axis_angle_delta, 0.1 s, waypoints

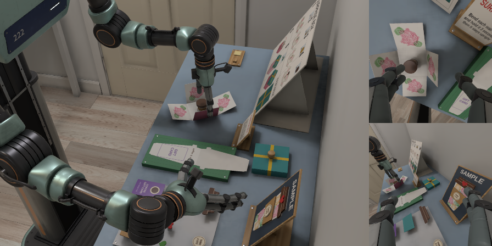R 621 -110 993, 20 88 -44, 95 -29 -13, 126, tips 0 -75 146, 12 74 147, -12 74 147. L 429 291 849, -1 1 -100, 56 -83 -1, 100, tips 0 59 146, 12 -58 147, -12 -58 147. Base. Camera 873 -691 1795, -34 63 -69, 91 42 -6

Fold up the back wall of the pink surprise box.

right position: 0.1 0.0 -0.1; rotation: -0.29 -0.93 -0.21 0.1
left position: 0.4 1.6 0.4; rotation: -0.15 0.04 -0.99 16.8; gripper: 11.7; thumb: 0.0 1.0 -0.1; index: 0.0 -0.7 -0.1; middle: 0.0 -0.7 0.0
